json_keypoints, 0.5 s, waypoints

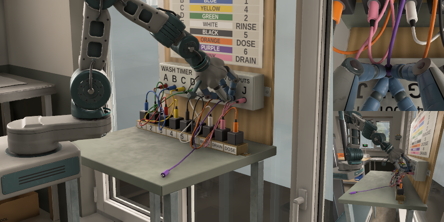R 648 -194 168, 74 1 -68, 47 71 52, 8, tips 0 -18 156, 17 0 156, 0 9 154, -9 0 154. Base. Camera -643 -1367 523, 64 73 -23, 75 -66 -2
{"arm": {"points": [559.8, -195.3, 248.8, 641.7, -204.0, 160.4, 654.7, -184.2, 174.9], "thumb": [0.0, -17.6, 155.9], "index": [17.2, 0.0, 156.2], "middle": [0.0, 9.2, 153.8], "ring": [-8.9, 0.0, 153.9]}, "base": [0.0, 0.0, 0.000]}

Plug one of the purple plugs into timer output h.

{"arm": {"points": [559.0, -196.6, 248.1, 636.7, -211.6, 155.1, 658.0, -179.3, 178.7], "thumb": [0.0, -24.3, 156.5], "index": [23.9, 0.0, 156.2], "middle": [0.0, 23.6, 156.3], "ring": [-23.8, 0.0, 156.4]}, "base": [0.3, 0.0, 0.001]}
